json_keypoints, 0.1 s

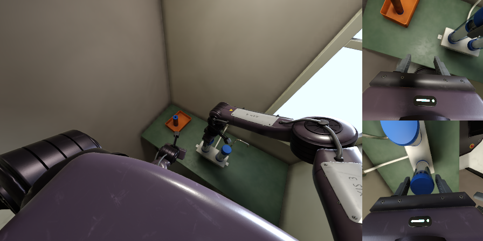R 480 24 166, 0 0 -100, -95 32 0, 67. L 349 165 174, 49 4 -87, 9 -100 1, 61. Base. Camera 119 34 850, 51 25 -82, 45 -89 0
{"right": {"points": [480.1, 24.0, 285.5, 521.2, 9.4, 165.6, 439.1, 37.6, 165.5]}, "left": {"points": [289.8, 160.2, 278.1, 352.4, 124.4, 174.1, 345.6, 204.8, 173.5]}, "base": [0.0, 0.0, 0.000]}

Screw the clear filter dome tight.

{"right": {"points": [480.3, 24.7, 285.6, 523.4, 30.4, 165.6, 437.4, 18.3, 165.6]}, "left": {"points": [289.7, 160.2, 278.1, 352.3, 124.4, 174.1, 345.4, 204.7, 173.6]}, "base": [0.1, 0.0, 0.000]}
